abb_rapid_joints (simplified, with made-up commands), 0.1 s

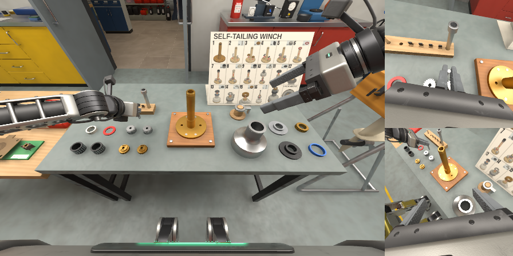R joints 116 80 -99 128 -68 61 -11, 383 -195 282, 33 55 -77, 86 -51 0, 110. L joints 80 63 -98 117 -143 52 66, 517 234 106, 69 -11 -71, -16 -99 0, 8. Torso joints 380. Base. Head 0 50. Camera 117 0 469, 64 0 -77, 0 -100 0
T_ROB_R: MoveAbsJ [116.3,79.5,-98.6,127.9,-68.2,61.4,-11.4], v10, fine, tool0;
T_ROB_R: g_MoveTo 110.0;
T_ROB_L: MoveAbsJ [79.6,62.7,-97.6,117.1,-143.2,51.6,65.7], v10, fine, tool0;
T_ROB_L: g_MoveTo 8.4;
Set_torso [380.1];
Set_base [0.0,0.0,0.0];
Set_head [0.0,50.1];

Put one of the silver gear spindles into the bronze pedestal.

T_ROB_L: MoveAbsJ [78.7,58.2,-97.1,123.0,-145.9,58.9,71.0], v400, fine, tool0;
T_ROB_L: g_MoveTo 0.0;
